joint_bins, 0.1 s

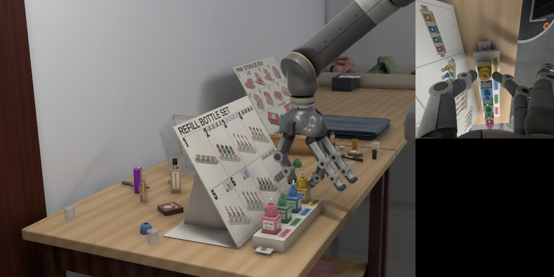R joints -96 48 -68 126 46 61 161, 383 273 94, 0 0 -100, -99 15 0, 32, tips 0 -29 176, 30 118 163, 0 27 178, -30 115 165. Torso joints 748. Base. Camera -64 1630 543, 45 -86 -24, -89 -46 -3

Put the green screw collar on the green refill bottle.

126 126 125 128 124 130 130 68 128 126 128 128 128 128 128 130 128 128 128 128 128 128 128 128
